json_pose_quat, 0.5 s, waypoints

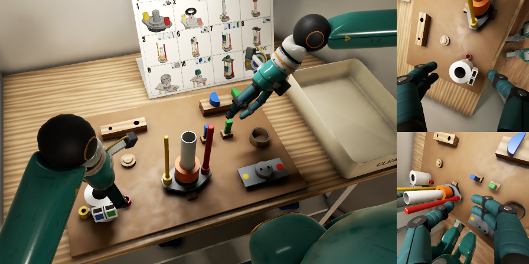R 423 -260 169, 25 49 -83, 2 -87 -50, 30, tips 0 -25 146, 12 23 147, -12 23 146. L 484 59 171, 18 -25 -95, -95 20 -24, 91, tips 0 55 145, 12 -54 147, -12 -54 147. Base. Camera 145 207 770, 39 -47 -79, -72 -69 6
{"right": {"position": [0.423, -0.260, 0.169], "rotation": [0.259, -0.957, 0.024, -0.127], "gripper": 0.030, "thumb": [0.000, -0.025, 0.146], "index": [0.012, 0.023, 0.147], "middle": [-0.012, 0.023, 0.146]}, "left": {"position": [0.484, 0.059, 0.171], "rotation": [0.007, 0.613, -0.774, 0.158], "gripper": 0.091, "thumb": [0.000, 0.055, 0.145], "index": [0.012, -0.054, 0.147], "middle": [-0.012, -0.054, 0.147]}, "base": [0.000, 0.000, 0.000]}

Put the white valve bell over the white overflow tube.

{"right": {"position": [0.441, -0.278, 0.148], "rotation": [0.130, -0.959, 0.249, -0.031], "gripper": 0.031, "index": [0.012, 0.024, 0.147]}, "left": {"position": [0.501, 0.073, 0.132], "rotation": [-0.008, 0.527, -0.850, 0.006], "index": [0.012, -0.053, 0.146]}}
